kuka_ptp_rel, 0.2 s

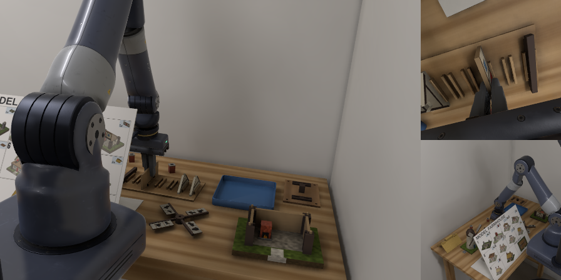R joints -10 49 97 -4 23 10, 510 78 862, 18 1 -98, -7 100 -1, 5. Torso joints 565. Base. Camera -396 -392 1305, 90 29 -32, 32 -94 6

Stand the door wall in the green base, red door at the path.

PTP_REL {A1 0.18, A2 -1.81, A3 0.22, A4 0.46, A5 1.59, A6 -0.91}
GRIP(0.0)
